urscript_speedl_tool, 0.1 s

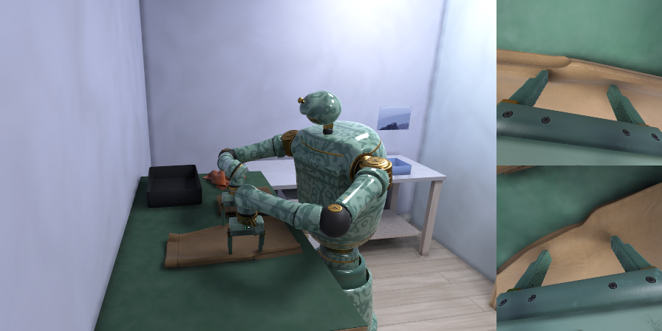R -36 647 1282, 2 99 -12, 98 0 18, 96. L 0 647 1077, -2 99 12, -99 0 -17, 95. Base. Camera 677, 0 30 95, 100 -1 0

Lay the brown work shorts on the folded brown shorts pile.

speedl(in_tool([-0.002, -0.004, 0.009, 0.00, 0.00, 0.00]), a=5) # right
rq_move(33) # right
speedl(in_tool([0.000, 0.000, 0.000, 0.00, 0.00, 0.00]), a=5) # left
rq_move(35) # left
set_base([0.000, 0.000, 0.00])
